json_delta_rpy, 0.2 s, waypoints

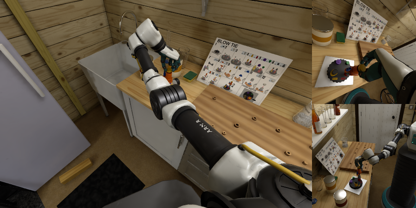R 613 -314 1138, 0 0 -100, -16 -99 0, 23, tips 14 28 125, 24 65 126, 6 65 125, -11 43 56, -22 42 51. Base. Head -21 48. Camera 68 -31 1548, 62 -24 -75, -36 -93 0

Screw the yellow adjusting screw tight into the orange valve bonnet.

{"arm": {"position": {"x": -0.2, "y": -0.2, "z": -0.2}, "rotation": {"roll": 0.0, "pitch": 0.1, "yaw": 15.6}, "grip": 0.32, "thumb": {"thumb_x": 0.1, "thumb_y": -4.9, "thumb_z": 0.0}, "index": {"index_x": 0.0, "index_y": 5.7, "index_z": 0.0}, "middle": {"middle_x": 0.0, "middle_y": 5.6, "middle_z": 0.0}, "ring": {"ring_x": 0.2, "ring_y": -0.1, "ring_z": 0.1}, "little": {"little_x": 0.6, "little_y": -0.5, "little_z": 0.3}}}
